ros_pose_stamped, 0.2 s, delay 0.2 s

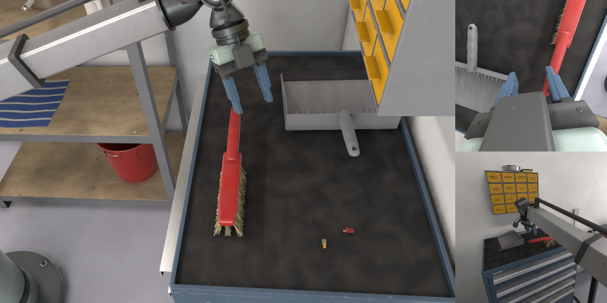R 686 756 122, 44 -5 -89, -33 -94 -12, 54. Camera 1136 344 644, -54 41 -74, 65 76 -6
pose: {position: {x: 0.6856, y: 0.7561, z: 0.1216}, orientation: {x: -0.957, y: 0.177, z: -0.229, w: 0.018}}
gripper: {position: 0.0540}

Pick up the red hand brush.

pose: {position: {x: 0.6719, y: 0.7210, z: 0.1213}, orientation: {x: -0.901, y: 0.368, z: -0.231, w: -0.011}}
